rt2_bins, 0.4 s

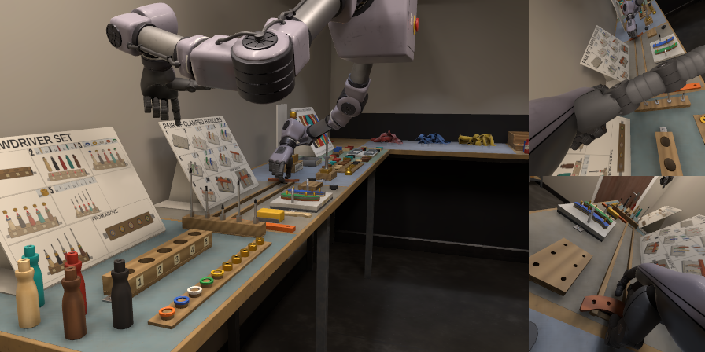R 396 -456 862, 0 0 -100, 14 99 0, 18, tips 15 24 108, 23 69 110, 5 44 74, -11 40 66, -27 38 59. L 390 330 1122, -9 15 -99, -49 85 17, 76, tips 122 -1 32, 30 -143 97, 5 -40 64, -11 -38 59, -27 -36 55. Base. Camera -178 1192 1196, 36 -91 -18, -93 -37 0

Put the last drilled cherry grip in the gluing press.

0 128 128 128 128 128 128 225 128 131 128 127 124 129 128 128 128 128 128 128 128 128 128 128 128 128 128 128 128 53 128 128 128 128 128 128 128 128 128 128 128 128 128 128 128 128 128 128
